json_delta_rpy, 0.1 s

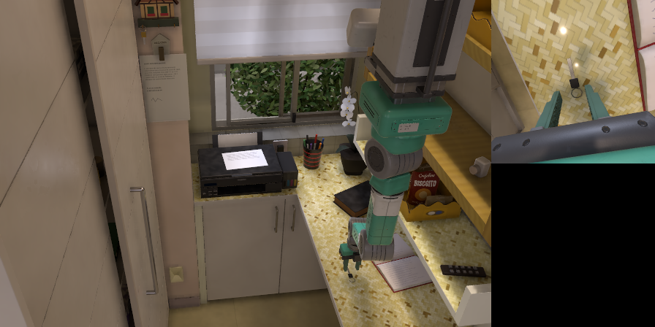R 294 -78 832, 0 0 -100, 1 -100 0, 40. Base. Camera -1076 560 2374, 81 -11 -58, -13 -99 1

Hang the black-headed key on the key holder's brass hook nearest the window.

{"arm": {"position": {"x": -0.2, "y": -0.6, "z": -3.7}}}
